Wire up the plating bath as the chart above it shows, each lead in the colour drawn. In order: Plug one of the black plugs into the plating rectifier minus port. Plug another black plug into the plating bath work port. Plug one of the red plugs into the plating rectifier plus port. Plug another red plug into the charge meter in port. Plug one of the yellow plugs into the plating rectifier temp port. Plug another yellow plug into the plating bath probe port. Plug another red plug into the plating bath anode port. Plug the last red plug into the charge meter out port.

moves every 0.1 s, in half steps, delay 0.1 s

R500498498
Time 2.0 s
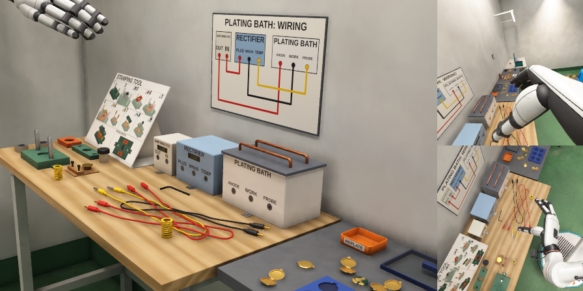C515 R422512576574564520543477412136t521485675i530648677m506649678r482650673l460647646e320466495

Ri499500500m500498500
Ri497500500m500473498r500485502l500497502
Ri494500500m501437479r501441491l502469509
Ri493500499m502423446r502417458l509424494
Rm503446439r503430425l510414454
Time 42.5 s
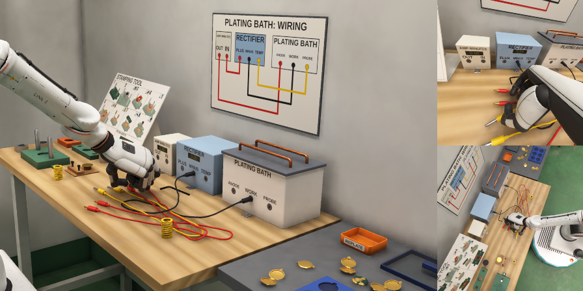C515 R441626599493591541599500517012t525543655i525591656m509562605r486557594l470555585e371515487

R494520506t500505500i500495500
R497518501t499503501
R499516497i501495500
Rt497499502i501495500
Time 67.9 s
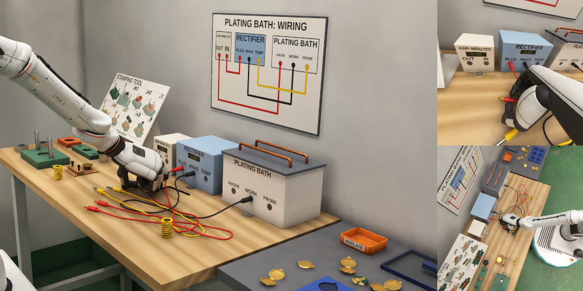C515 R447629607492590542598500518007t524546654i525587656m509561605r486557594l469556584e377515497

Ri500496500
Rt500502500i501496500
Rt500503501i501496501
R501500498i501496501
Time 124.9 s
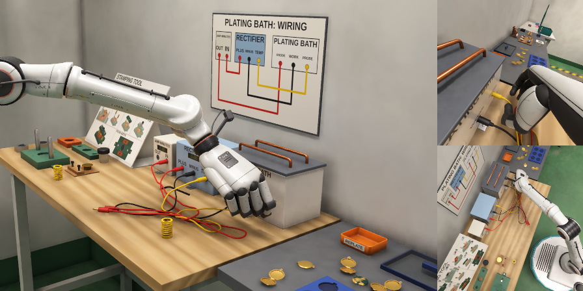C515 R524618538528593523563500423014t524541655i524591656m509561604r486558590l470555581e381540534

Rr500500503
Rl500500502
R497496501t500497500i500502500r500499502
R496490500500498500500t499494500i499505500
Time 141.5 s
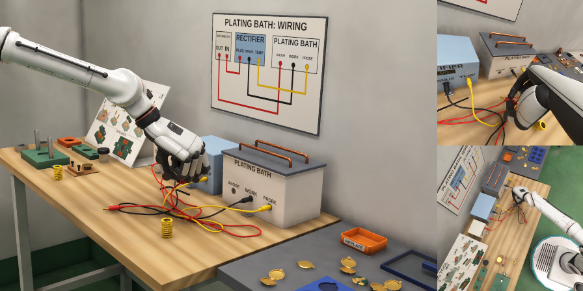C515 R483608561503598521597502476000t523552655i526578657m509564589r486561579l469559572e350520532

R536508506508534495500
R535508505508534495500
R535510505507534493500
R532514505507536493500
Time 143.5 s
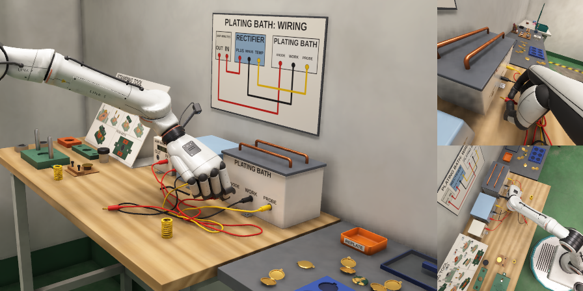C515 R503620566530593523560500420000t522552655i526578657m509564588r485562578l468560571e368531543

R518496513
R514498511499498502500
R511498509
R509496508
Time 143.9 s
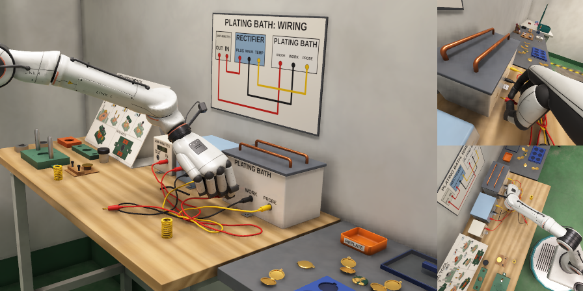C515 R507620568527594522562500421000t522552655i526578658m509564588r486562579l468560572e371534544

R509498508
R511498509
R511496509t504515492i503486492m500500501l501500501
Rt504518491i503484490
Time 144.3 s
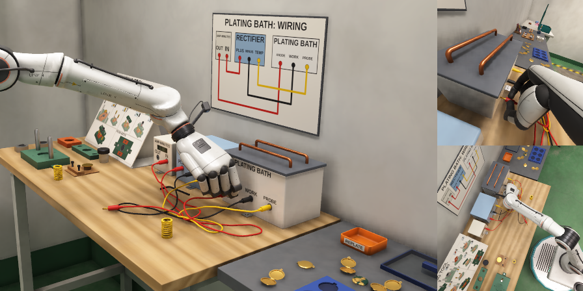C515 R509619570527594522562501421000t522552655i526578658m509564588r486562579l468560572e373535545

R503498502t505520489i504482488
Rt505522488i504479486
Rt506524486i505477484
Rt506525486i505476484
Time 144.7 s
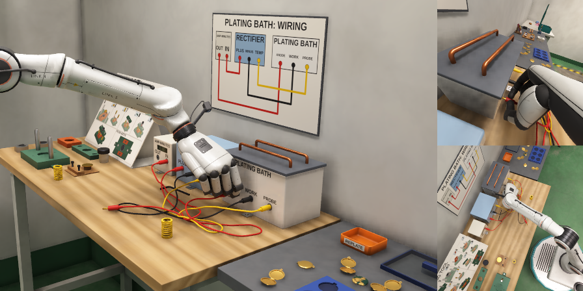C515 R509620570527594522562501421000t522553655i527578658m509564589r486562579l469560572e373535545

hold
R502498504
R506498506
R507498507
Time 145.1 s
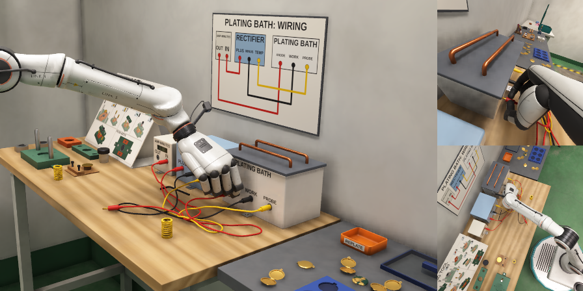C515 R510619570528594522562501421000t522553655i526578658m509564589r486562579l469560572e374536546

R507498507
R506498506
hold
hold
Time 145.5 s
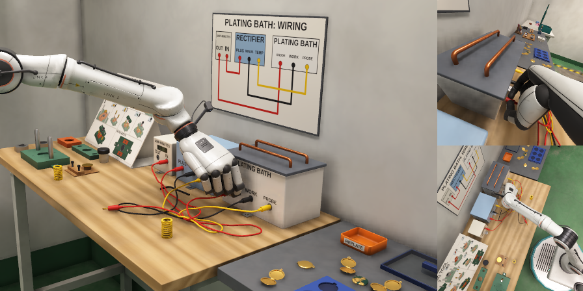C515 R510619571527594522562501421000t522553655i526578658m509564589r486562579l469560572e374536546

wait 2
R509498505t505519490i504482488
Rt501507497i501493497
R505500503t500499500i500501500l500500501
R497500498t501498500l500500501
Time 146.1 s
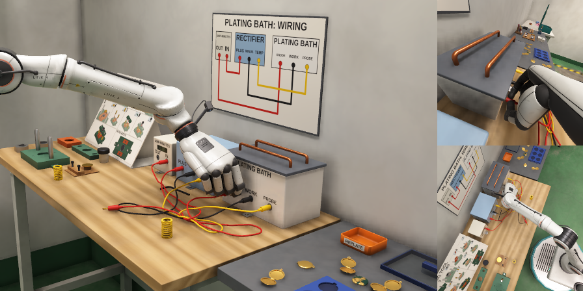C515 R511619571528593522562500421000t520552654i526578658m509564589r485562579l468560572e374536546

R488502493t502498500i500502500l501500500
R479504485t501498500i500503500l501500500
R471504478t503505498i501495497m499497516r500495514l502496512
R473500479t504513495i503486493m500497512r500496511l502496509
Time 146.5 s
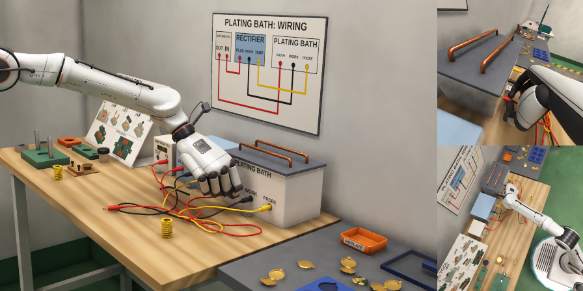C515 R507620568528594522562500421000t522550654i526580657m509563592r486560582l469558575e371534544

R481500486t503514494m500499504r500499503l501499502
R490500494t502511496i501490495m500500496r500501496l501501496
Rt501513494i501488493m500500496
R500496500t502516493i502486492m500500496r500501496l501501497
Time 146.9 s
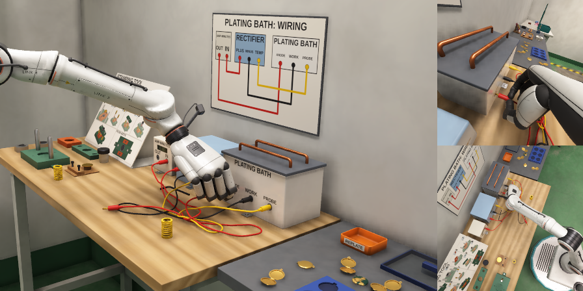C515 R505621567527594522562500422000t524554654i526576656m509561597r486558586l470557578e369532543

Rt503518490i504483490m500500496l500501497
R501492503t503518491m500500496r500501496l500501497
R501490503t502514493i502487493m500500496r500501496l500501497
R506492506t502512494i502489494m500501497
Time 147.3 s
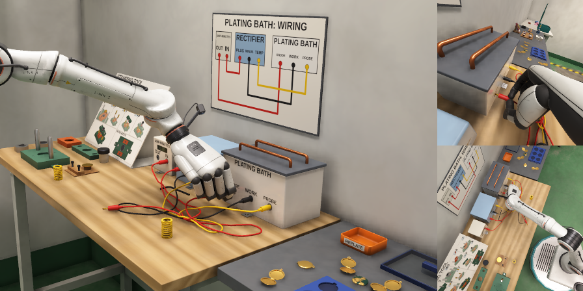C515 R505620567527594522562500421000t524554654i526576656m509562591r486559581l469558574e370532544

R509494508t503515492i503486492m500502498r499502498l500501498
R513494513t504518491i504483491m500502498
R517496515t504520489i504481489
R517496518t505522488i505479487
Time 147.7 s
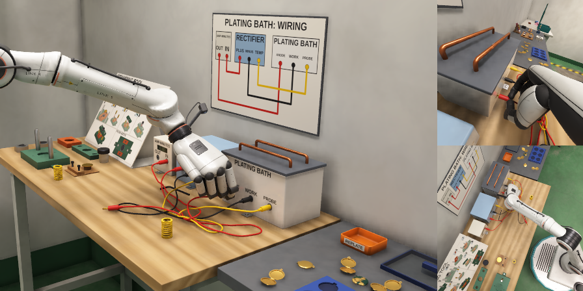C515 R507620568527594522561501421000t522555654i526576656m509564589r485561579l469559572e372534544

R518494520t506525486i505477485
hold
hold
hold
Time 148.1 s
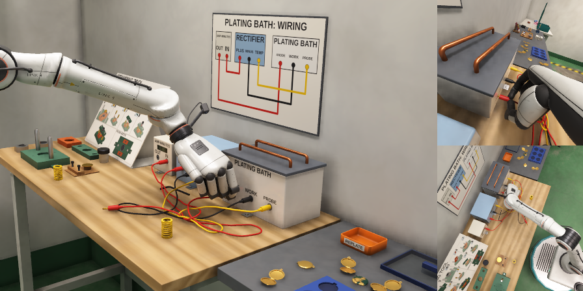C515 R507620568528594522560501420000t521555654i526576656m509564588r485561579l469559572e372534545

hold
R509494512
R500494507t506521489i504480488
R494494501t506517491i504484490r500501499l500501500
R489496495t505514493i503486492
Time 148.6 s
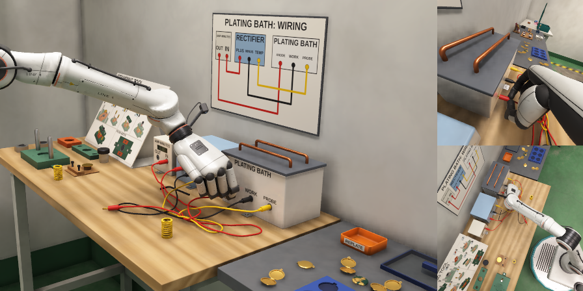C515 R507620568528593522561501421000t521555655i526576657m509564588r485561579l469559572e371533544

R489496495t504509495i502492495m500500503r500499502l501499502
Rt502504498i500498498m500499505r500499506l501498504
R493494496t501494499i498508499m500499510r500497510l501497508
R491494492t501487500i498515499m500500509l501498506
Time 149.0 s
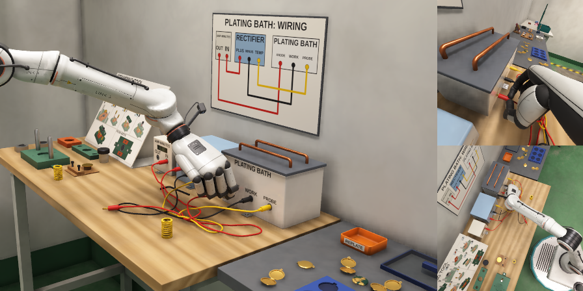C515 R506620568528594522562500421000t524554655i526577657m509563592r486560583l469558575e370532544

R487494490t500485501i498516500m500499506
R486492492t500492500i499508500m500500503r500500503l500500502
R488494493t500499500i500501501m499499506r500500503l500500502
R493494493i500498500r500500503l501500502
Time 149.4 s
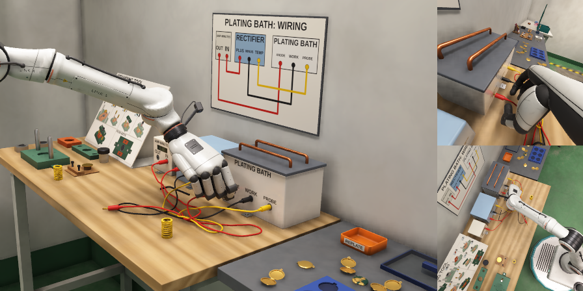C515 R503619565528594522562500421015t524541655i524593656m509562601r486558590l469557581e367530542

Rm500500503r500500502l501500502
Rm500500501r500499502l501500502
hold
Rr500499501l500499501
Rt500502500i500497500l500499501
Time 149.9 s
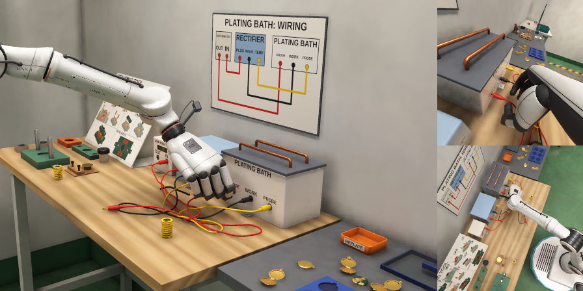C515 R503618565528594522562500421013t525543655i525591656m509561605r486557594l469556584e367530542

R501502503t500504500i501495500
R506506506t500504500l501500501
R507508507t500503500i501495500
R507504507t500503500i500495500
Ri500495500
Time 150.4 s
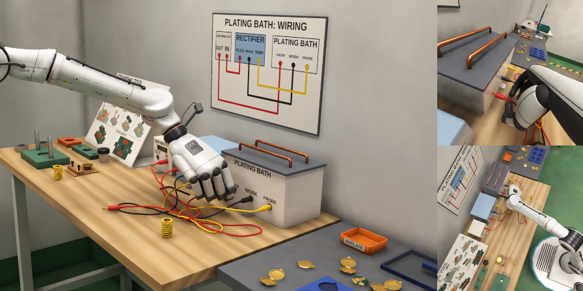C515 R504620566527594522562500421006t525547655i526586657m509561605r486557594l470556585e369532543

R501500503t500503500i500495500
R500498500t500504500i501495500
R500498500i501495500
Rt500504500i501494500
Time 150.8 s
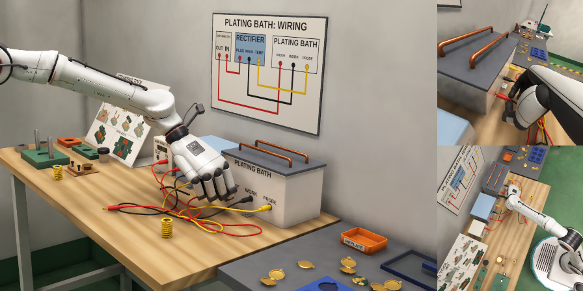C515 R505620567527594522562500421000t525551655i526580657m509561605r486557594l470556585e369532543

R500498500t500504500i500494500
Rt500504499
Rt501505497i501494497r500500499l500500499
R499494502t502515492i503485491m500500496r500501496l500500497
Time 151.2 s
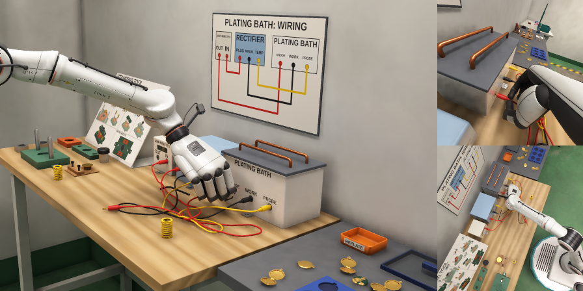C515 R505620567527594522562500421000t524553656i526576658m509561605r486557594l470556585e370532543

R501492503t504523487i505478485m500500495r500500496l501500496
R504492505t504525486i505476484r500500496l501501496
R507496507m500500495r500500496l501501496
R512496512r500500496
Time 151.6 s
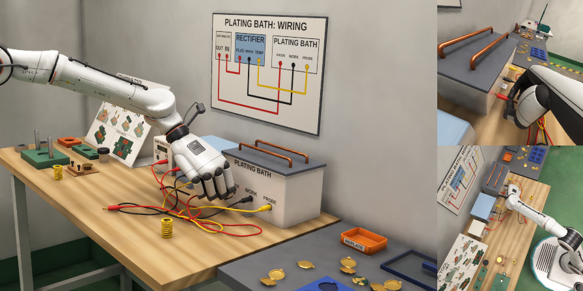C515 R505620567527594522562501421000t523555654i527574657m509562600r486557589l470556580e370532544

R516496517m500500496r500501496l500501497
R521496520m500500496r500501496l500501497
R523496524
R520496521m500500496r500501496l500501497
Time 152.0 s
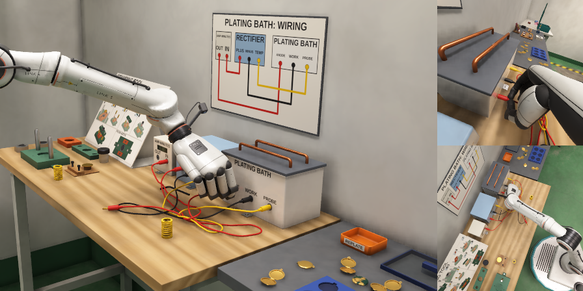C515 R507620568527594522561501421000t520555654i527574657m509562595r486558584l470558576e372534545

R520494521498498499500m500501496l500501497
hold
Rt509524487m500502498r499502498l500501498
hold
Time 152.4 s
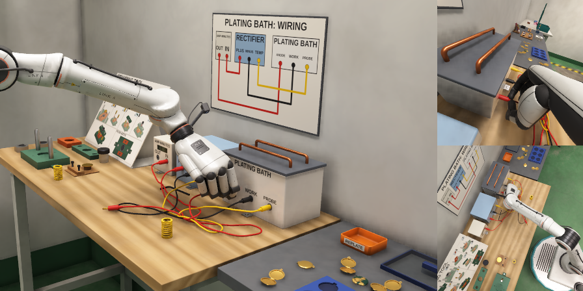C515 R508620568528593522560501420000t518555653i526575657m509563590r486560580l469559572e372535545

hold
R509496512t509520490i504480487m500500499r500502499
R501496506t509516492i504484490m500501498
R493496500t508512495i503488493r500501498
R487496494t507509496i502490494m500500499r499500499
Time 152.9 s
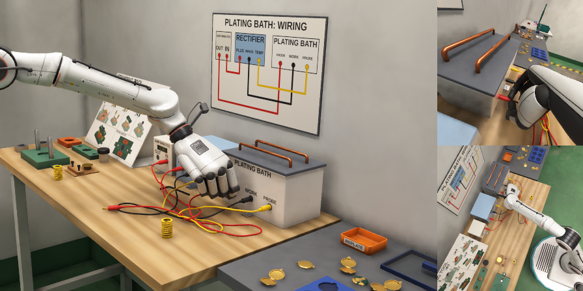C515 R507620568528593522561500421000t519555654i526575657m509564588r486562579l469560572e371533544

R489498495t506505497i501495496m500499504r500499502l501499502
R490496496t503503499i499498497m500499508r500498505l501498505
R490496494t502495500i498509499m500499512r500497510l501498508
R489494491t501488501i497515500m500501510l501498506
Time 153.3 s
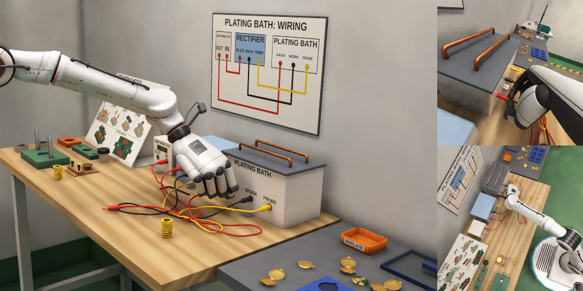C515 R506620568528594522562500421000t524554655i527577657m509563594r486560583l469558575e370532544

R487492490t500486500i497516500m500499505l500499503
R486492492t500492500i499508500m500500503r500500503l500500502
R488494493t500498500i500501500m500500502r500500503l500500502
R493496493t500501500m499500503r500500503l501500502
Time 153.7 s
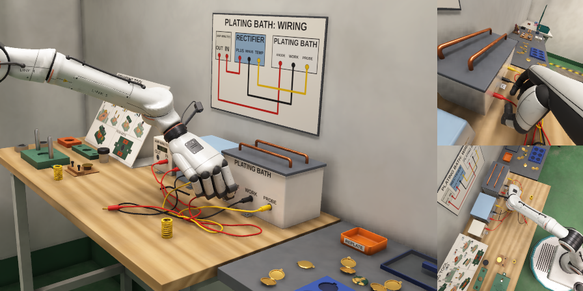C515 R503619566528594522562500421015t524542655i524592656m509563602r486558590l469557580e367530543

R496496495r500500503l501500502
R497498498m500499502r500499502l501500502
Rr500499502
Rl501499501
Rl501499501
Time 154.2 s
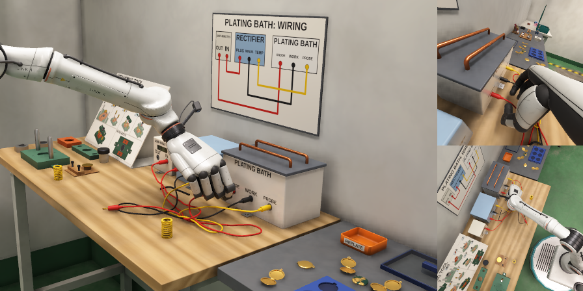C515 R503619565528594522562500421013t524543655i525591657m509562605r486557594l470556584e367530542

R497492501500498500500
R496484500500496500500
R490476496499488502500
R486472496498480503500
R482470496497474505500
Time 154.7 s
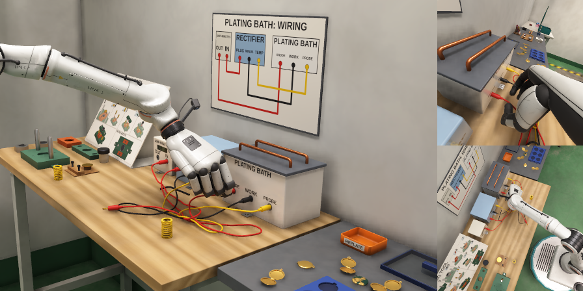C515 R501615565525594523567500426013t524543655i525591657m509562605r486557594l470555584e364528541

R479470496493468507500
R476474497492466509500
R472482497490466508500
R470486496490466508500
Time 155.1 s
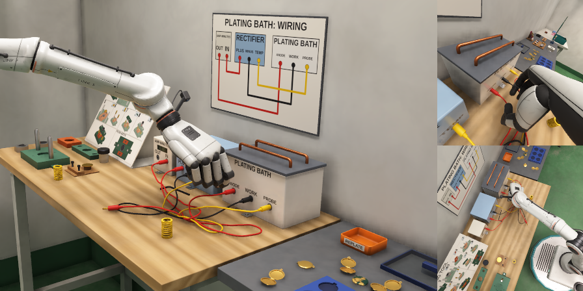C515 R496610564514597522582501443013t524543655i525591657m509562605r486557594l470555584e359525537

R469486497489466507500
R469488497489464507500
R469492497489466507500
R469492497487466506500
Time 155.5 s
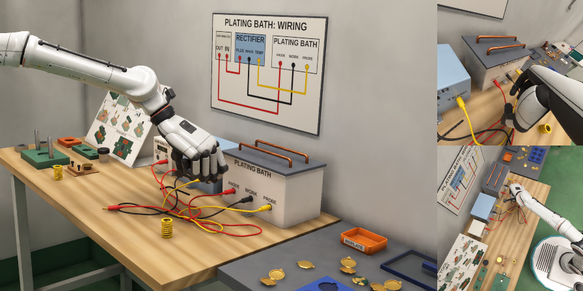C515 R489608563504599515594501467013t524543655i525591657m509562605r486557594l470555584e355523535

R466492498488464504500
R466494498489466503500
R467498496492464502500
R466498498493464500500
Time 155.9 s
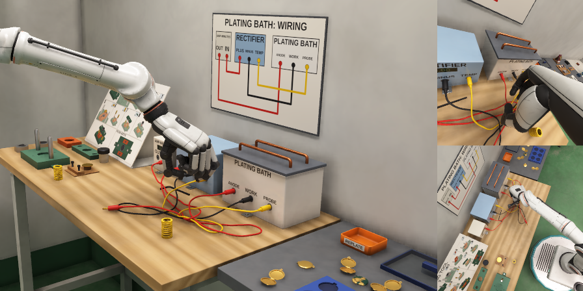C515 R482607563499600506600502493013t524543655i525591657m509562605r486557594l470555584e350520533

R466498498494464501500
R466500498497464501500
R467502496500464500500
R464502497503464502500
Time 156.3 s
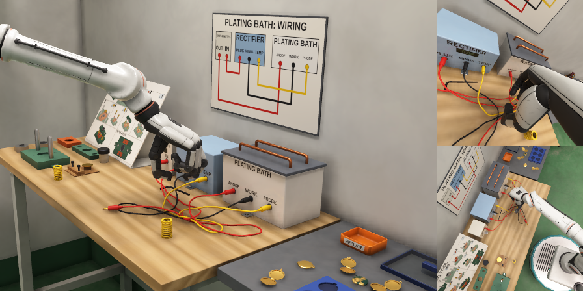C515 R475608562498600501598502520013t524543655i525591657m509562605r486557594l470555584e346519531

R464504497505462503500
R466504498507464504500
R467506496509466505500
R467506496512464507500
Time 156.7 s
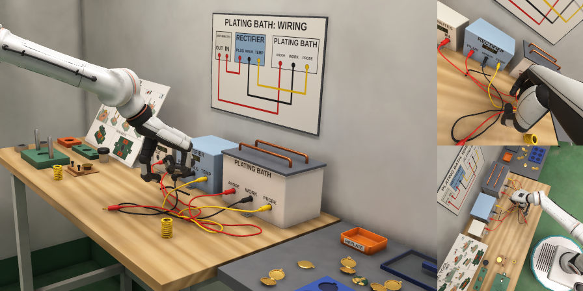C515 R467609562496600502588503547013t524543655i525591657m509562605r486557594l470555584e344518529

R469506497514464508500
R471508498513466510500
R471508498513466510500
R471510498513466513500
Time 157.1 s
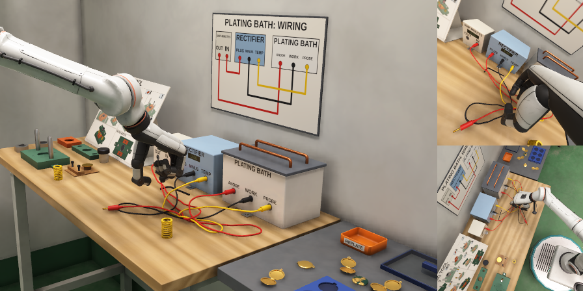C515 R460611562489599508572502569013t524543655i525591657m509562605r486557594l470555584e348519527

R471512498514468516500
R471512498511468516500
R471512498511466516500
R471514501510466518500
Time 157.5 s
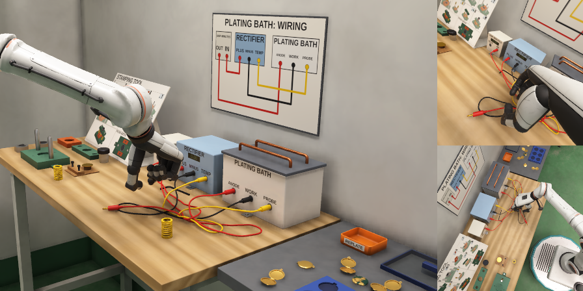C515 R454613562478597513553501585013t524543655i525591657m509562605r486557594l470555584e357523525

R472518499508466517500
R472518499507466516500
R472520499505466515500
R474522500503472514500
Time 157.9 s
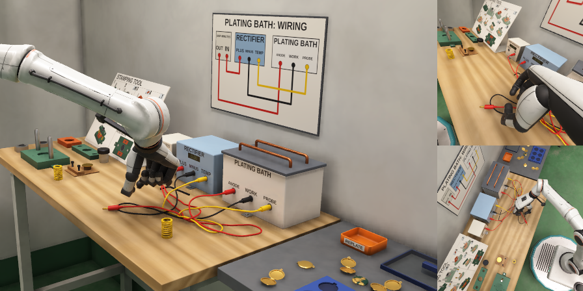C515 R447616562465593511529500596013t524543655i525591657m509562605r486557594l470555584e367529525

R478522501501478510500
R484516499500484507500
R488512500500490504500
hold
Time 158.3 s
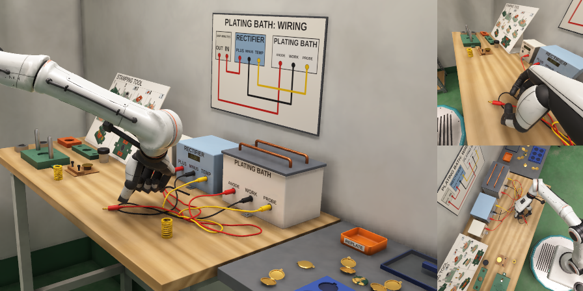C515 R443621561459591506514500599013t524543655i525591657m509562605r486557594l470555584e372532526

hold
hold
hold
R491502499499498497500t500501499i500498499r500500499
R481508500500496493500t500504498i500495498m500500498r500501497l500500498
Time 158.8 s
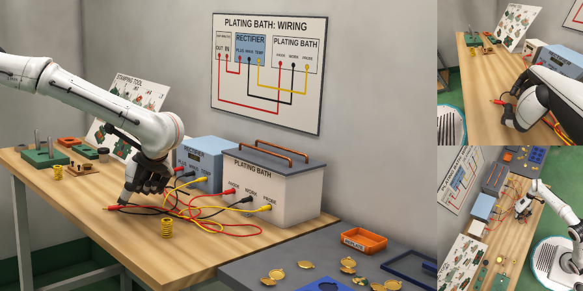C515 R442622561459591505512500599012t524543654i525591656m509562605r486557594l470555584e372532526

R471514501499494490500t500501499i500498499m500500501r500500499l500500501
R467520501500492488500t501505499i501496499m500500498r500501497l500501498
R471524501501494491500t500499501i500501501m500500502r500500501l500500501
R481522500500496496500t500500501i500499501
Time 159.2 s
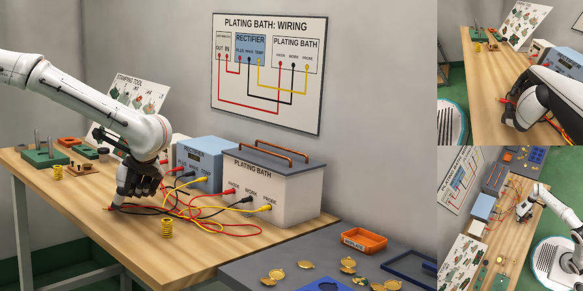C515 R436626562465594503507500600007t525547653i525587655m509562604r486557592l469556583e366528526

R488516500t500502501i500497501
R493510500t500504501r500500501
Rt500504500i501495500
R498500499t499504500i500495500
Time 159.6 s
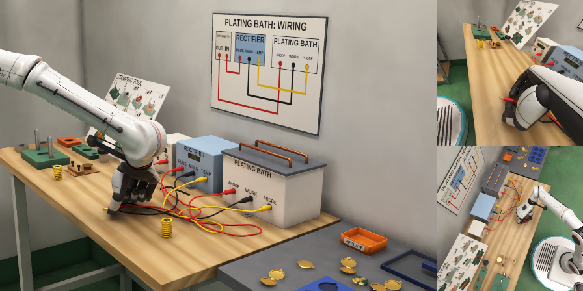C515 R435629562466594503506500600003t525549655i526584657m509562606r486557594l469555584e366528526

Ri500495500
Rt500503500i500495500
Rt500498500i500499500
R498498499t501508496i501491495m500500498r500500498l501500499
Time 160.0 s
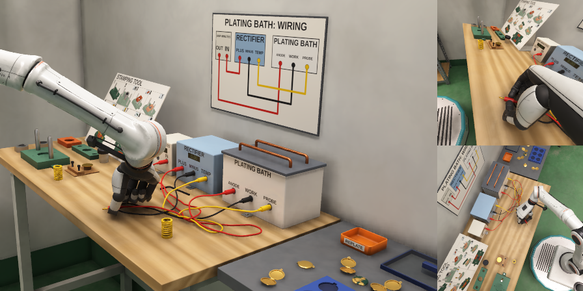C515 R435629562466594503506500600000t524551655i526581657m509562606r486557594l469555584e366528526

Rt502516492i503484491m500499495r500500496l501501496
Rt503522489i504479488r500500496
Rt503521489i504480488m500500495r500500496l501501496
Rt503522488i504480487m500500495r500500496l501501497
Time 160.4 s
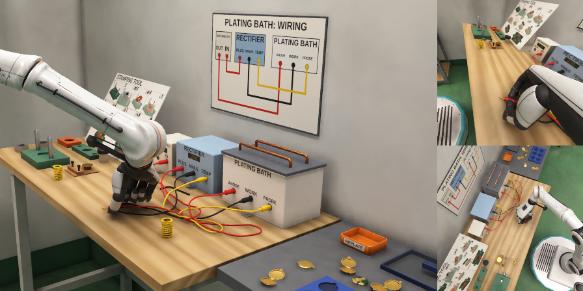C515 R435629562466594503506500600000t525552654i527578656m509561600r486557589l470556580e366528526

Ri503479487r500501496l501501497
Rt503521489i503481488m500500496r500501496l500501497
R500496500t502517492i502485491m500500496r500501496l500501497
R499490502t502512494i501489494m500500496r499501496l500501497
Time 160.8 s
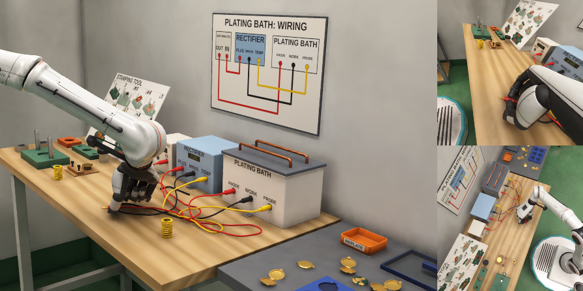C515 R435629562466594503507500600000t524552654i527578656m509561594r486558584l470558576e366528526

R495484504500502500500t502511495i501490495m500500496r499501496l500501497
R491474511499508502500m500501496l500501497
R487464518500514504500i502489494r500502498
R481460528500520507500t502513493i503488493m500502498
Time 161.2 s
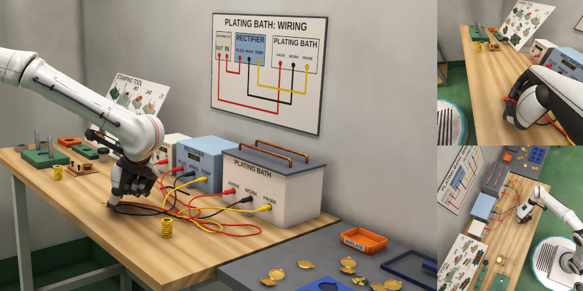C515 R434624564464593504512500599000t524552654i526578656m509562590r486559580l469559573e362526527

R475460536504526509500t502516492i503486492r500502499
R471464543504530512500t503518491i503483490
R470472545504532512500t503520489i503481488
R470478549505534510500t504522488i504479487
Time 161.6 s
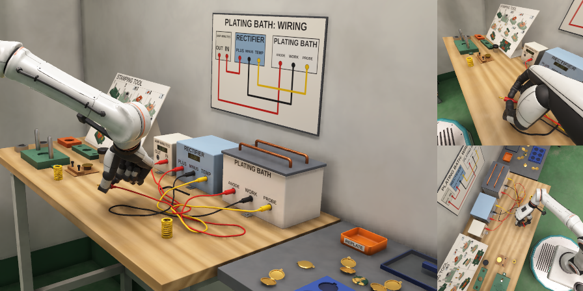C515 R428616574458590515534500594000t524552654i526578656m509564589r486561579l469559572e353521527

R469480551504534509500t504524487i505478486
R468482553503534507500
R468484556502534504500
R467486557502536501500
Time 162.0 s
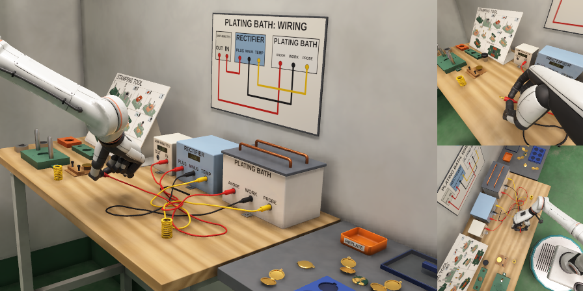C515 R421612586459587528557501582000t524553654i526578656m509564589r486561579l469559572e339517528

R468486560501538498500
R468488560501536498500
R471490559501536498500
R475490560501536498500
